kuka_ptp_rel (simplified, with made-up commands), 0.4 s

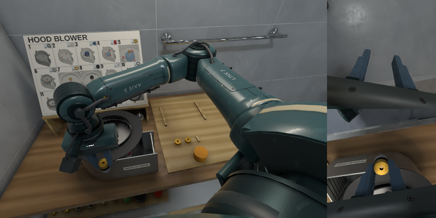R joints 92 29 -93 115 -89 87 111, 371 -64 938, 0 1 -100, 42 91 1, 25. L joints -11 30 -88 28 -66 17 -152, -144 375 396, -42 -10 -90, -75 59 29, 41. Torso joints 376. Base. Head -40 40. Camera 95 -54 1314, 59 -49 -64, -64 -77 0

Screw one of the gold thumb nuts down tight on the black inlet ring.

R: PTP_REL {A1 0.57, A2 -0.11, A3 -0.65, A4 -0.03, A5 0.26, A6 -0.38, A7 45.13}
R: GRIP(13.7)
L: PTP_REL {A1 -0.03, A2 -0.07, A3 0.13, A4 -0.15, A5 0.07, A6 0.06, A7 -0.20}
